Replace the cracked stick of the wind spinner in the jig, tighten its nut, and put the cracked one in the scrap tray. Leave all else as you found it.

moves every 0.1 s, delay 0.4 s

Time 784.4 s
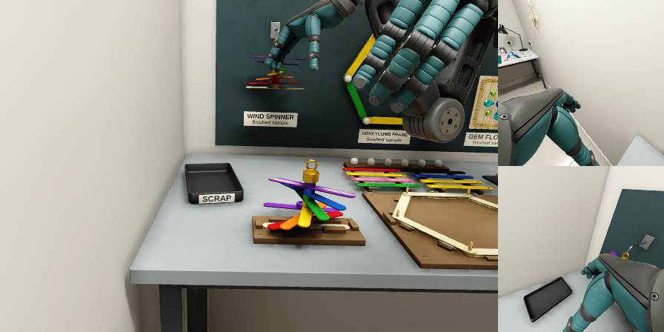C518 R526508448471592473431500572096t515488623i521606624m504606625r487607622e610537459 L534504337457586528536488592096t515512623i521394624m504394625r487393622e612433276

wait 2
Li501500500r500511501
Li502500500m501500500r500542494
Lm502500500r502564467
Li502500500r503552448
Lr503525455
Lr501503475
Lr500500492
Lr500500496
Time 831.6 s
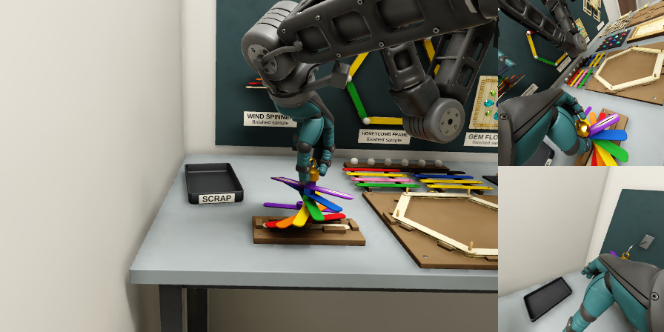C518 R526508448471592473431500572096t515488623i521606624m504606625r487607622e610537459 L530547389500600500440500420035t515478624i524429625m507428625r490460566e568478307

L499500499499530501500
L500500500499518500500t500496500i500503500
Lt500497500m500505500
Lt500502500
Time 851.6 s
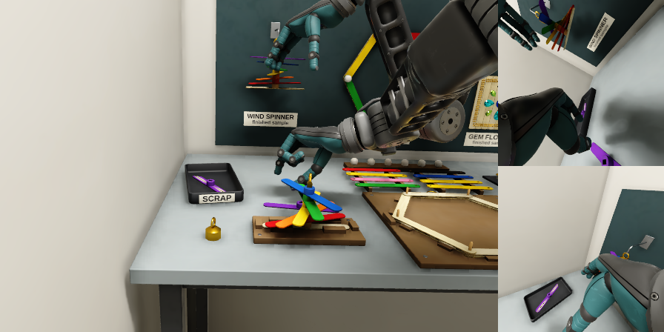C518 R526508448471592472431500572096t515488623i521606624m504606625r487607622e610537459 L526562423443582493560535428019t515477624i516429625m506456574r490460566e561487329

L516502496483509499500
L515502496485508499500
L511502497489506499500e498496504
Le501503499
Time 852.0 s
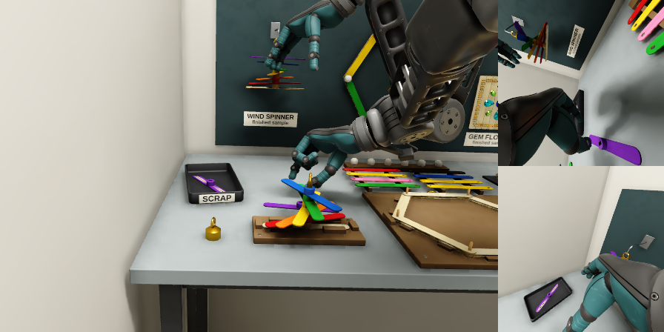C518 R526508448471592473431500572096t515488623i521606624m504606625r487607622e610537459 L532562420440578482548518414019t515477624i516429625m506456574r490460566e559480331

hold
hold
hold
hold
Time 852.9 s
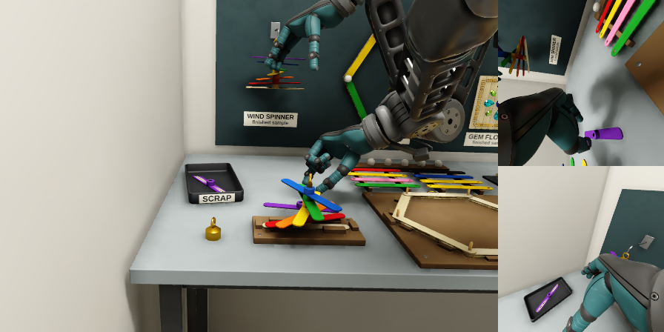C518 R526508448471592473431500572096t515488623i521606624m504606625r487607622e610537459 L538563418438574474539500408019t515477624i516429625m506456574r490460566e557477334

L497511498i500503500e503510498
L499508499t500496500i500504500e504511496
L500506500t500496500i500504500e505512495
Li500504500
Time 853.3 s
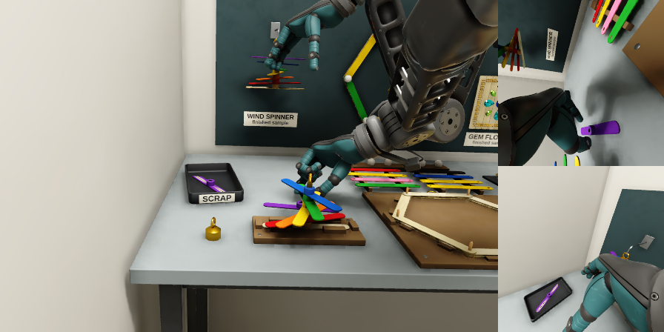C518 R526508448471592473431500572096t515488623i521606624m504606625r487607622e610537459 L533568416438574474539500408017t515475624i515430625m506456574r490460566e558479333

L500501500t500497500i500504500
Lt500497500i500504500
Lt500496500i500504500
L500500500i500505500
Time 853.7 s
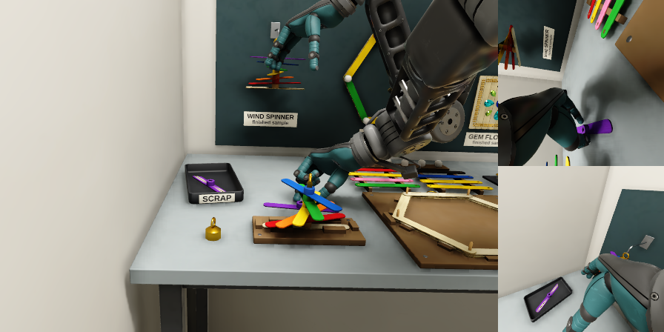C518 R526508448471592472431500572096t515488623i521606624m504606625r487607622e610537459 L533571416438574474539500408010t515470624i515434625m506456574r490460566e559483332

Lt500499499i500502499
Lt500495498i501506498m500500498r500500498
Lt500492497i501508497m500500497r500500497
Lt501492498i501507498
Lt501492498m500500497r500500497
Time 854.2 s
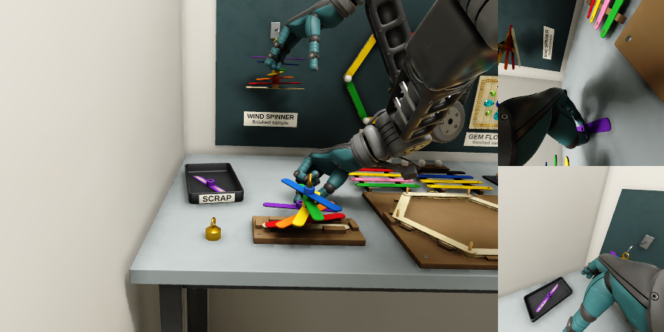C518 R526508448471592473431500572096t515488623i521606624m504606625r487607622e610537459 L533571416438574474539500408005t515467625i515437626m506456574r490460566e560484331

Lm500500497r500500497
L500497501m500500497
L500494502m500500497r500500497
L500490502500501500500
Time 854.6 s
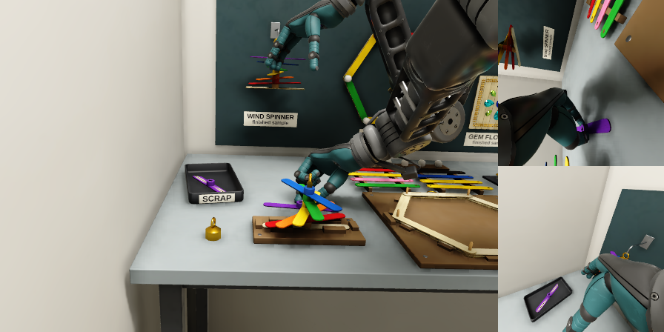C518 R526508448471592473431500572096t515488623i521606624m504606625r487607622e610537459 L533571416438574474539500408004t515467624i515439625m506456572r490460563e560484331

L500486502m500500497r500499497
L500478502500503500500
L500471500500506499500m500500497r500499498e497476490
L500462492500510499500e499463479
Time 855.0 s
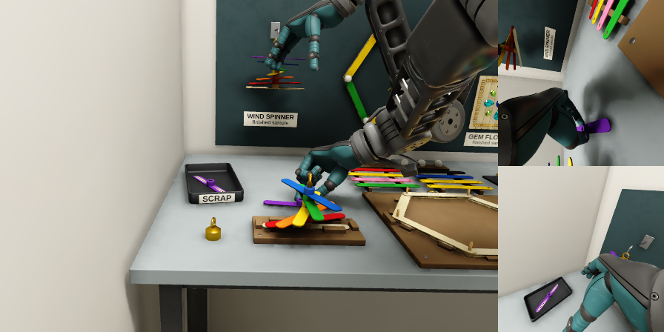C518 R526508448471592473431500572096t515488623i521606624m504606625r487607622e610537459 L533570417438574474539500408004t515466624i516439625m506456568r490460560e559483331

L499457482500512499500m500500497r500499499e505457466
L499460469500513500500e514457454
L499468459500513500500
L499479456500512500500m500499499r500499499e533480443
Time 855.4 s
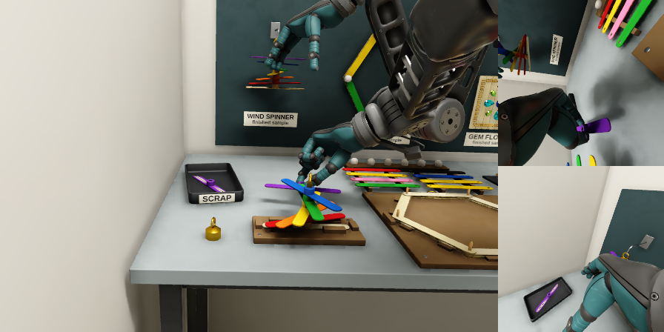C518 R526508448471592473431500572096t515488623i521606624m504606625r487607622e610537459 L533560417437575478533500406004t515466624i516439625m506456565r490459557e559477329

L499487459500510500500e536490447
L500494467500508500500e532500461
L500497476500506501500e525501472
L500499484e517503483
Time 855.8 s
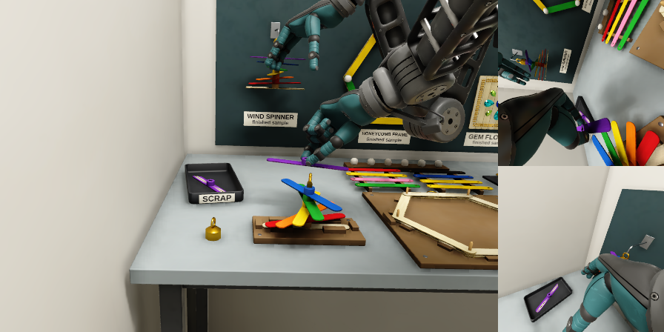C518 R526508448471592472431500572096t515488623i521606624m504606625r487607622e610537459 L532545404434575490515500401004t515466624i516439625m506456563r490458557e563461312

L499500489500502500500
L499501494
hold
hold
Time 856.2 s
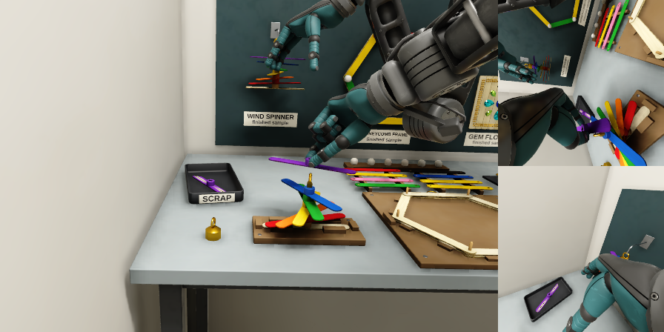C518 R526508448471592472431500572096t515488623i521606624m504606625r487607622e610537459 L532542392433574497505500400005t515466624i516439625m506455562r490457556e576459294

hold
L500502498501500500500
L500504497502501499500
L500505497502501499500
L500505499
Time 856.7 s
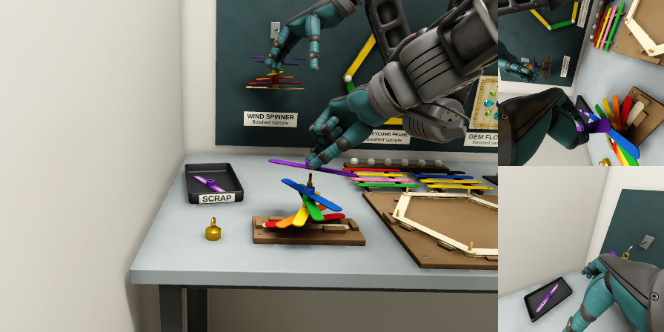C518 R526508448471592473431500572096t515488623i521606624m504606625r487607622e610537459 L531542390433574498503500400005t515466624i516439625m506455562r490457556e578459291

L500506500
L500508501
L500508501
L500508500
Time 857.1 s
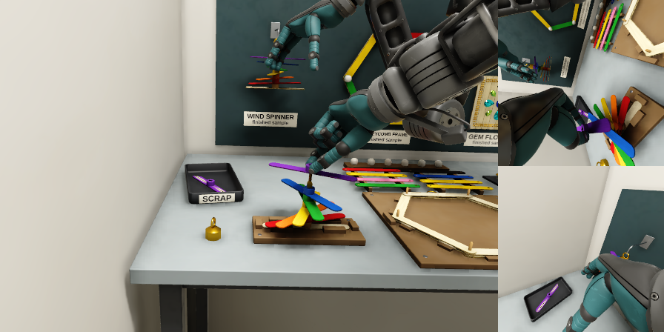C518 R526508448471592472431500572096t515488623i521606624m504606625r487607622e610537459 L531544389434575500503502400005t515466624i516439625m506455562r490457556e580460290

L500508500
L500508500
L501507500
L500505500
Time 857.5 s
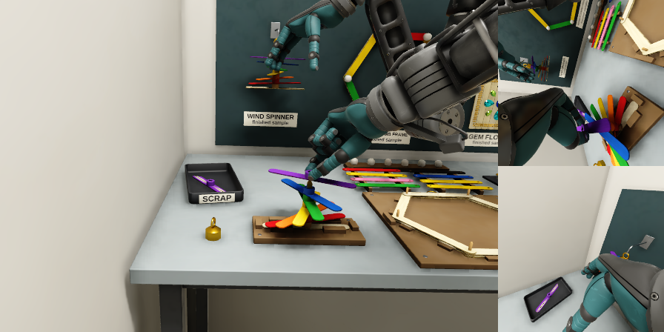C518 R526508448471592473431500572096t515488623i521606624m504606625r487607622e610537459 L531547389434575500503502400005t515466624i516439625m506455562r490457556e579463290

hold
hold
hold
Lt501496499i501503499
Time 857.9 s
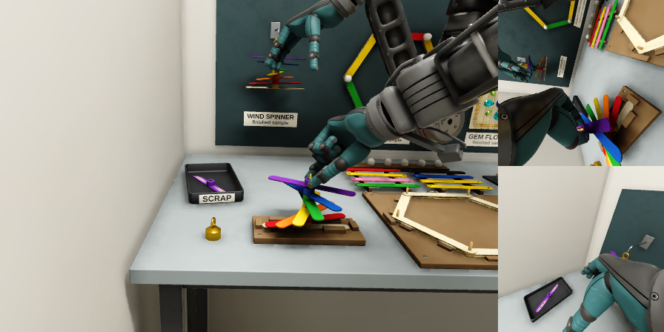C518 R526508448471592473431500572096t515488623i521606624m504606625r487607622e610537459 L532550389434575500502502400005t515466624i516439625m506455562r490457556e579465290

L500498500t500499500i500501500
L500496500t500502500i500498500
L500493500t500504500i500496500
L500490500t500512500i500489500m500500502r500501502
L500486500t500519500i500483500m500503504r500502506
L500484499t500516500m500500507r500503507
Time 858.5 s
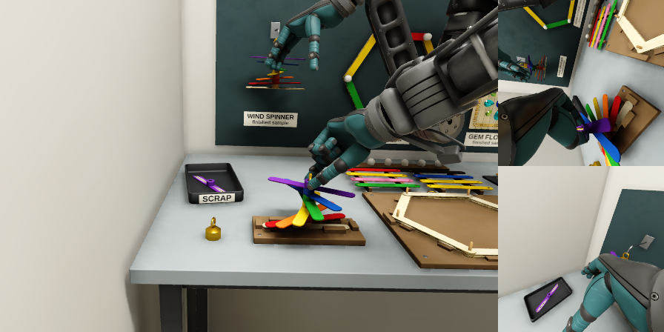C518 R526508448471592473431500572096t515488623i521606624m504606625r487607622e610537459 L531550389434575500502502400005t515467624i516438625m506455562r490457556e579466290

L500483499m500500506r500502506
L500489500m500500506r500500505
Lm500501505r500500503
Lm500501504
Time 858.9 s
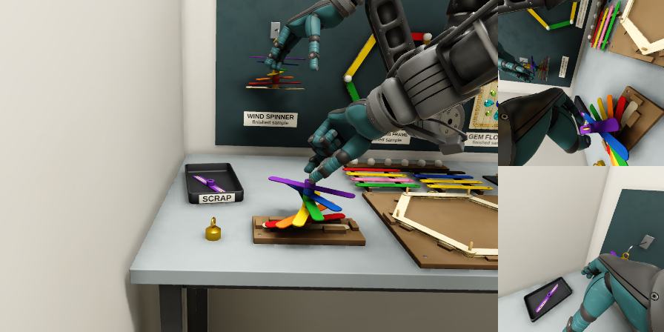C518 R526508448471592473431500572096t515488623i521606624m504606625r487607622e610537459 L532546389434575500503502400021t515477624i516427625m506455564r490458558e580463290

Lr500500501
Li499500500
Lt500502501i500496501m500500505
Lt500510502i503488502m499495523
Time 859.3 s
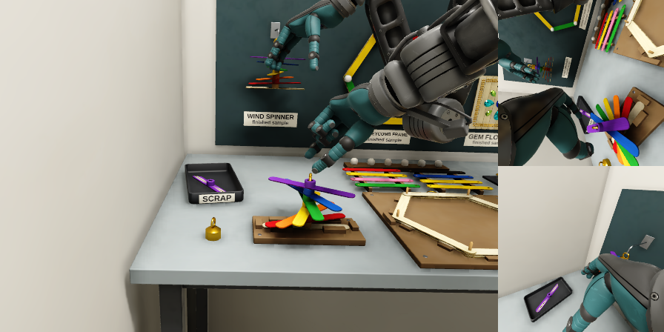C518 R526508448471592472431500572096t515488623i521606624m504606625r487607622e610537459 L532542389434575500503502400034t515487624i516419625m506456572r490460565e580459289

Lt500519500i505482500m499472544
Lt500521498i507483499m500448544
Lt500516497i506486497m501447527
Lm502461508
Lm501482500
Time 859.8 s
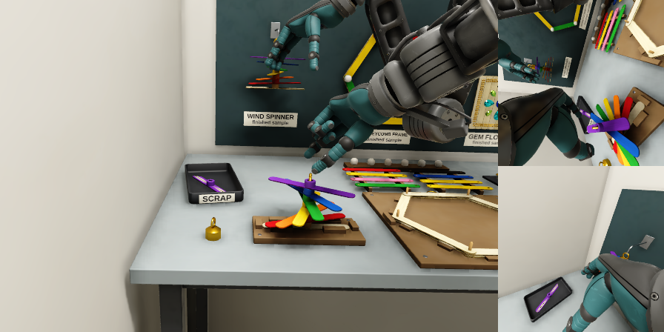C518 R526508448471592473431500572096t515488623i521606624m504606625r487607622e610537459 L532542389434575500503502400040t515490625i516414626m506457581r490460566e580459289

Lm500492500
hold
L497501499503497499500t500483501i500510500m500513500
L492503499507492497500m500512500e502510499
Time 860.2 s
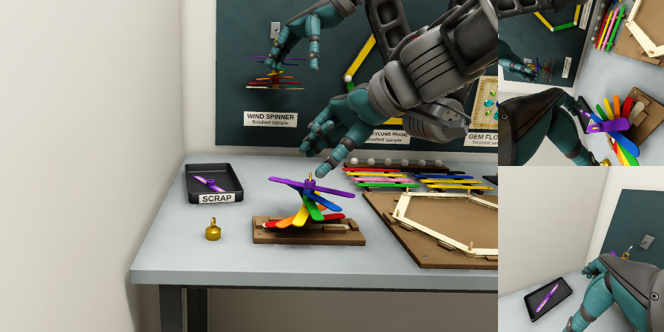C518 R526508448471592473431500572096t515488623i521606624m504606625r487607622e610537459 L532542389434575500503502400096t515511623i523397625m506401625r490460566e580459289

L489505498510488495500t500484501m500512500
L488504498511486494500t500487500i500509499m500512500
L487505497511486494500t500485500i500511500m500512500
L487505498511486494500t500487500i500512500m500512500
